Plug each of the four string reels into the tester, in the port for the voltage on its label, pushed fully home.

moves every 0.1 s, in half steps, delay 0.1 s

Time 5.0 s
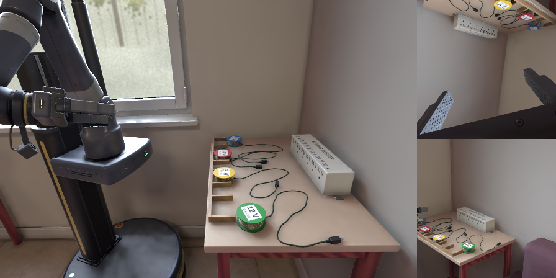C523 R443530365584526547446538575110e395459401

hold
B501498505
B503492519
B505484536
B508478552
B510474560
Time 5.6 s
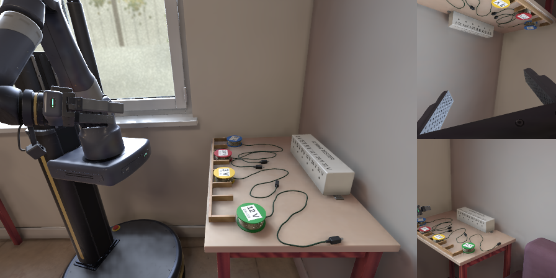C523 R448530366581526553441539571110e397459398

B511473564
B510474561
B508478553
B506484538
B503492520
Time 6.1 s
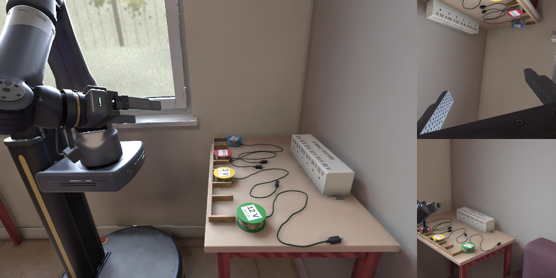C523 R464530367567526569427538557110e407459388

hold
hold
hold
R500500500
hold
hold
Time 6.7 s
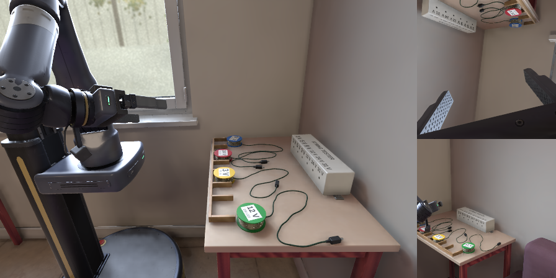C523 R466530368566526570426539555110e409459387

hold
R500510500e500510500
R500524500e500524500
R500538500e500538500
R501548502e501544496
R501552502e502546493
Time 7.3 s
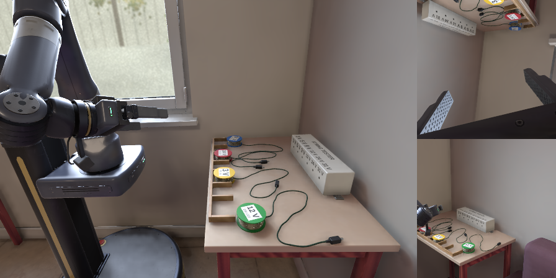C523 R466536368566526570426539555110e409464387

R500546500e501542497
R498540501e500542500
R498540501e499542503
R501542502e500542500
R501540502e500540500
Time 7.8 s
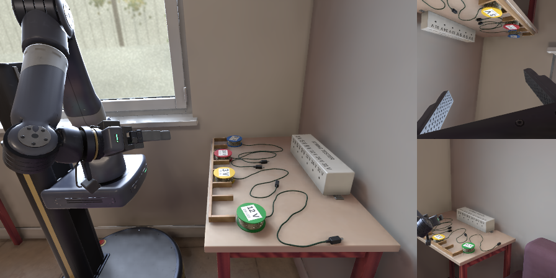C523 R466549368566526570426539555110e409475386

R500532500e499538504
R500518500e497530510
hold
hold
hold
